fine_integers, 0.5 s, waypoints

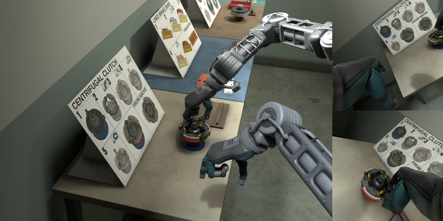R 477 -261 63, 0 1 -100, 98 18 0, 3, tips 18 33 107, 18 58 108, 7 44 68, -10 42 60. L 469 119 159, 0 0 -100, -95 30 0, 56, tips 15 2 124, 15 -95 126, 6 -43 74, -10 -40 66. Base. Camera 656 793 802, -6 -84 -55, -100 7 1
47680,-26055,6275,-20022,-24130,-30,284,1763,3316,10667,1831,5805,10781,665,4395,6771,-995,4150,5965,46917,11882,15943,-18581,25312,65,5589,1526,165,12401,1493,-9498,12559,625,-4350,7438,-983,-4016,6613,0,0,0

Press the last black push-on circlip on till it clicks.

47680,-26055,5475,-20017,-24122,-20,0,1764,3529,10556,1948,5481,10622,664,4401,6792,-1000,4162,5945,46919,11970,15935,-18409,25301,156,5595,1529,172,12402,1493,-9494,12561,575,-4373,7360,-981,-4038,6547,8,-1,2
